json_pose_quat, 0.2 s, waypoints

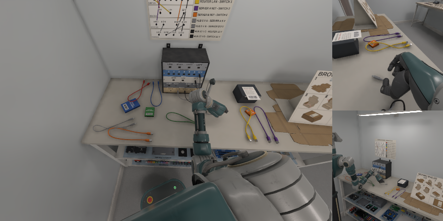R 394 -482 51, 29 -49 -82, -86 -52 1, 12, tips 18 28 107, 18 65 108, 7 44 74, -10 40 66, -22 39 59. Base. Camera 120 -31 634, 53 -21 -82, -37 -93 0
{"arm": {"position": [0.394, -0.482, 0.051], "rotation": [0.149, 0.832, -0.468, 0.259], "gripper": 0.012, "thumb": [0.018, 0.028, 0.107], "index": [0.018, 0.065, 0.108], "middle": [0.007, 0.044, 0.074], "ring": [-0.010, 0.040, 0.066], "little": [-0.022, 0.039, 0.059]}, "base": [0.000, 0.000, 0.000]}

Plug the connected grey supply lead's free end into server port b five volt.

{"arm": {"position": [0.394, -0.483, 0.034], "rotation": [0.149, 0.832, -0.467, 0.259], "little": [-0.021, 0.039, 0.059]}}
